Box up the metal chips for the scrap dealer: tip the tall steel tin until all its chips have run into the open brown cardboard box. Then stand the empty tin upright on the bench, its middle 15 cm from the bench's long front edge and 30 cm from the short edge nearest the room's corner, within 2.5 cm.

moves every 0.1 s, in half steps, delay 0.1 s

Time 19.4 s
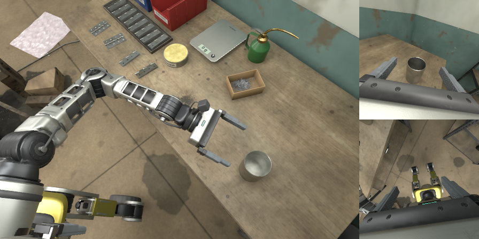C564 R453594233500600500490500400110e427554167 L531649298585527455453501412110e422645356

hold
hold
hold
hold
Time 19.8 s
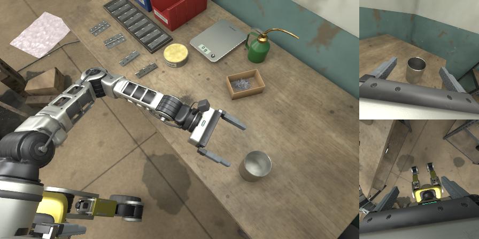C564 R453594233500600500490500400110e427554167 L532649298585527455453501412110e422645356

done
